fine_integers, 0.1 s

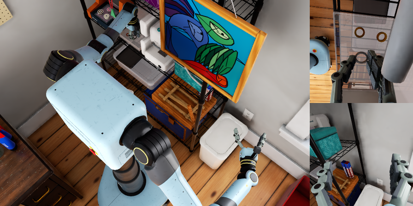R 459 -423 1015, 85 52 -10, 51 -85 -12, 104. L 566 441 908, 4 2 -100, 100 6 4, 25. Camera -188 -503 2333, 31 34 -89, 68 -73 -4
45938,-42336,101482,-19985,-4359,-17470,10400,56559,44053,90784,21457,22804,677,2455

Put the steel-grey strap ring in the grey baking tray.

45888,-42357,101490,-19985,-4358,-17479,10400,57056,43484,91546,20716,22424,2536,1984
